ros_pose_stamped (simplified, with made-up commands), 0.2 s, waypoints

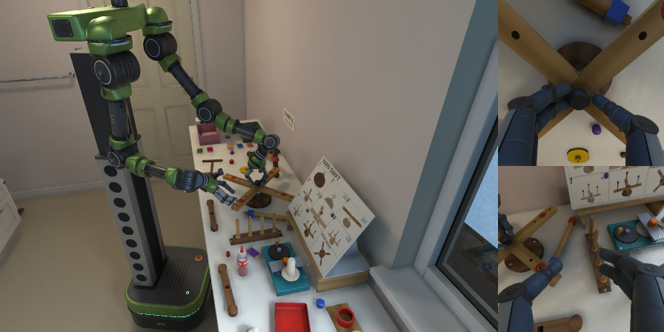R 469 -222 211, 75 16 -64, 21 -98 0, 49, tips 0 -34 146, 12 32 146, -12 32 146. L 553 36 114, 0 0 -100, -97 -24 0, 28, tips 0 23 144, 12 -22 147, -12 -22 147. Base. Camera 665 -1276 996, -10 85 -51, 99 10 -2
right_pose: {position: {x: 0.4685, y: -0.2221, z: 0.2107}, orientation: {x: -0.902, y: -0.095, z: -0.420, w: 0.045}}
right_gripper: {position: 0.0488}
right_thumb: {thumb_x: 0.0000, thumb_y: -0.0337, thumb_z: 0.1459}
right_index: {index_x: 0.0115, index_y: 0.0322, index_z: 0.1461}
right_middle: {middle_x: -0.0115, middle_y: 0.0323, middle_z: 0.1461}
left_pose: {position: {x: 0.5529, y: 0.0360, z: 0.1140}, orientation: {x: -0.786, y: 0.618, z: 0.001, w: 0.002}}
left_gripper: {position: 0.0281}
left_thumb: {thumb_x: 0.0000, thumb_y: 0.0235, thumb_z: 0.1443}
left_index: {index_x: 0.0115, index_y: -0.0216, index_z: 0.1465}
left_middle: {middle_x: -0.0115, middle_y: -0.0218, middle_z: 0.1467}
base: {forward: 0.0000, left: 0.0000, turn_left: 0.000}

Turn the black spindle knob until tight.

right_pose: {position: {x: 0.4687, y: -0.2218, z: 0.2108}, orientation: {x: -0.902, y: -0.095, z: -0.420, w: 0.045}}
right_gripper: {position: 0.0489}
right_thumb: {thumb_x: 0.0000, thumb_y: -0.0336, thumb_z: 0.1459}
right_index: {index_x: 0.0115, index_y: 0.0323, index_z: 0.1460}
right_middle: {middle_x: -0.0115, middle_y: 0.0324, middle_z: 0.1461}
left_pose: {position: {x: 0.5542, y: 0.0363, z: 0.1137}, orientation: {x: -0.921, y: 0.390, z: -0.002, w: 0.001}}
left_gripper: {position: 0.0276}
left_thumb: {thumb_x: 0.0000, thumb_y: 0.0229, thumb_z: 0.1442}
left_index: {index_x: 0.0115, index_y: -0.0230, index_z: 0.1465}
left_middle: {middle_x: -0.0115, middle_y: -0.0229, middle_z: 0.1466}
base: {forward: 0.0001, left: 0.0001, turn_left: 0.000}
